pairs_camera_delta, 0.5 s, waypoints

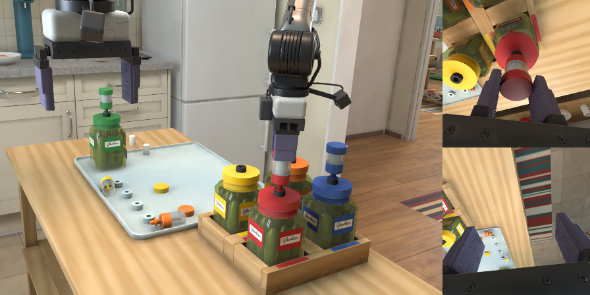R -167 -67 618, -4 95 32, -87 12 -47, 94. L 112 4 875, -4 95 32, -2 32 -95, 39. Base. Camera 1330, 4 -95 -32

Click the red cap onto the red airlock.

R: position x=+0 y=+0 z=+0 | L: position x=-1 y=+17 z=+6 rotation rx=+0.0 ry=+0.1 rz=-0.1 grip=-37
